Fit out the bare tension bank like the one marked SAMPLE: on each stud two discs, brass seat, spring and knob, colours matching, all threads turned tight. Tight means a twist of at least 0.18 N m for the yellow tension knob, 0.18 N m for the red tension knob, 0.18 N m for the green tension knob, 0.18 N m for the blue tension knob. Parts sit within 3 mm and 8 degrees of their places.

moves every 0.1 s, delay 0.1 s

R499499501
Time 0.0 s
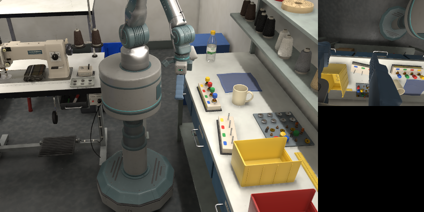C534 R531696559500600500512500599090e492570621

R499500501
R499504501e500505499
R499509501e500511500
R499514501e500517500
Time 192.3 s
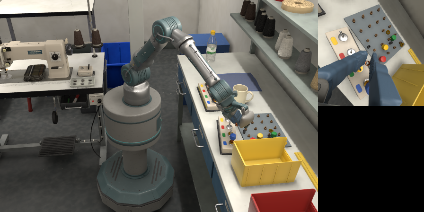C534 R599738555548584527566486426011e513641602

R492501498
R495502499
hold
R499500501
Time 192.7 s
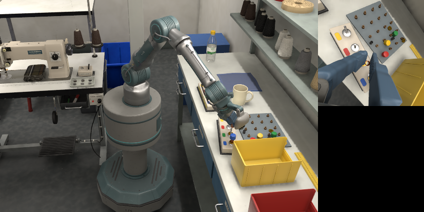C534 R596739553548584526565487425011e512640602

hold
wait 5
R499500502
R500501503
R500503503
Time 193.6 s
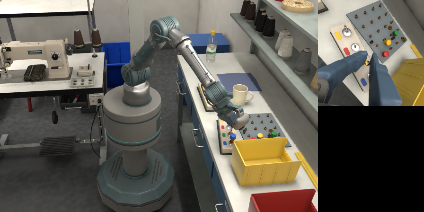C534 R596739554547584526565487425011e512640602

R499504501
hold
R499502500
hold
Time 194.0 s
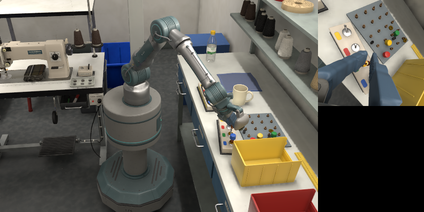C534 R597740554547584526565487425011e513641602

hold
R499499501
R499497501
R499495501499500499500
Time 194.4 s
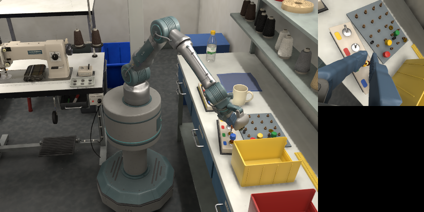C534 R597740554547584526565487425011e513641602

R499494501
hold
hold
hold
hold
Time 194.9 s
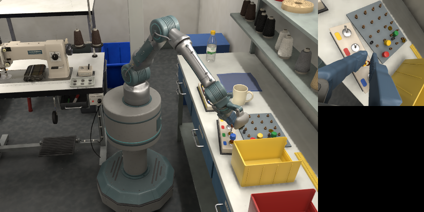C534 R596739554548584526565486425011e512640602

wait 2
R499500501
R499501501
R499503501
R500504501
R500503501
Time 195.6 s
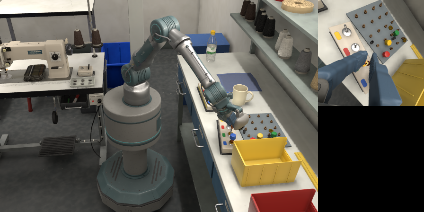C534 R596740554548584526565486425011e512640602

hold
hold
R499499500
R499496500
